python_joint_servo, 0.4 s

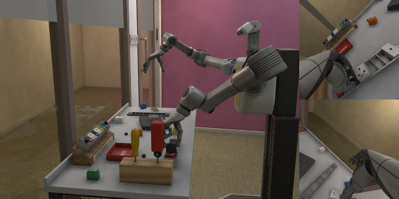R joints 69 73 -34 95 -101 86 -155, 633 -299 1095, 0 0 -100, 99 17 0, 104, tips 9 -10 133, 25 112 135, 7 113 135, -11 113 131. L joints 77 110 -109 143 34 -47 73, 449 443 860, -8 12 -99, -100 0 8, 40, tips 14 -22 134, 26 -78 135, 7 -78 135, -11 -47 60. Torso joints 619. Base. Camera 324 1680 1325, 17 -96 -21, -99 -17 -2
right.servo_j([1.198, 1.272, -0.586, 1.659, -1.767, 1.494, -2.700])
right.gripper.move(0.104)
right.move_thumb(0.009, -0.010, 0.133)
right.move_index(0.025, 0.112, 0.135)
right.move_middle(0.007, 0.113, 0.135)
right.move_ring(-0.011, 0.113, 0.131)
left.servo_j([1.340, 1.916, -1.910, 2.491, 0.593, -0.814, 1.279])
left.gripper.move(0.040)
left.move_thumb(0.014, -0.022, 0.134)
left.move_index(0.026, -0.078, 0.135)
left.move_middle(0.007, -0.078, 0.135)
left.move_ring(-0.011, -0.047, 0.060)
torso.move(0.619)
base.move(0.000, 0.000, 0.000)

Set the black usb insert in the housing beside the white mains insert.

right.servo_j([1.198, 1.271, -0.586, 1.658, -1.768, 1.493, -2.701])
left.servo_j([1.291, 1.958, -1.944, 2.455, 0.461, -0.645, 1.376])
left.gripper.move(0.025)
left.move_thumb(0.013, -0.042, 0.130)
left.move_index(0.025, -0.070, 0.133)
left.move_middle(0.007, -0.069, 0.133)
left.move_ring(-0.011, -0.046, 0.061)
